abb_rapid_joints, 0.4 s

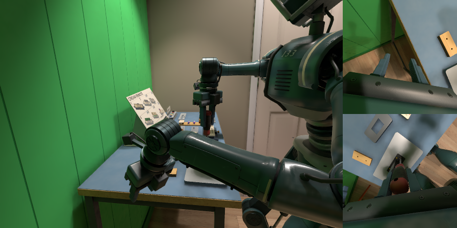R joints 89 11 -86 105 -91 94 136, 367 29 170, 3 0 -100, -68 -74 -2, 32. L joints 32 55 -31 97 -113 71 -11, 527 317 63, 40 -27 -87, -56 -83 0, 48. Torso joints 403. Base. Camera 349 712 381, 22 -94 -25, -98 -21 -4
T_ROB_R: MoveAbsJ [89.4,11.4,-85.8,104.7,-91.3,94.2,135.8], vmax, fine, tool0;
T_ROB_R: g_MoveTo 32.2;
T_ROB_L: MoveAbsJ [31.8,54.6,-30.8,96.7,-113.1,70.5,-11.4], vmax, fine, tool0;
T_ROB_L: g_MoveTo 48.3;
Set_torso [403.5];
Set_base [0.0,0.0,0.0];

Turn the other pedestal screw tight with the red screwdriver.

T_ROB_R: MoveAbsJ [90.0,11.5,-84.9,104.4,-90.0,94.8,133.9], vmax, fine, tool0;
T_ROB_R: g_MoveTo 26.5;
T_ROB_L: MoveAbsJ [34.1,52.0,-30.0,95.7,-111.1,73.8,-3.4], vmax, fine, tool0;
Set_base [0.1,-0.1,0.0];
